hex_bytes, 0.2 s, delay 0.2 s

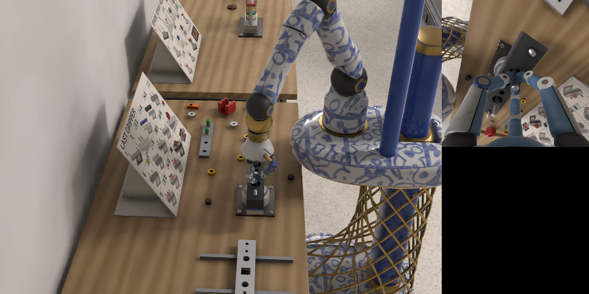R 83 1155 1398, -2 100 2, -100 -3 7, 5, tips 0 -10 146, 8 5 146, -11 6 146. Base. Camera 2142, -1 60 80, 100 2 0

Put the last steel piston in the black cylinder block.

800800800800800800EAA8007F27FD81680F8007EA8107FF800800800
